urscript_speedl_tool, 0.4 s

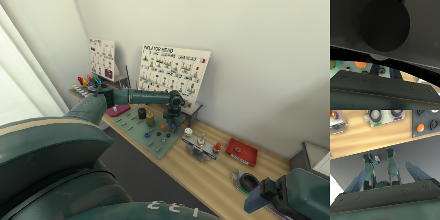R 209 270 22, 0 100 0, 79 0 -61, 110. L 46 471 441, 0 100 0, 79 0 -61, 24. Base. Camera 485, 0 60 80, 100 0 0

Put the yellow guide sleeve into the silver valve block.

speedl(in_tool([0.000, 0.000, 0.000, 0.00, 0.00, 0.00]), a=5) # right
rq_move(0) # right
speedl(in_tool([0.000, -0.001, -0.005, -0.01, 0.00, 0.00]), a=5) # left
rq_move(255) # left
set_base([0.000, 0.000, 0.000])
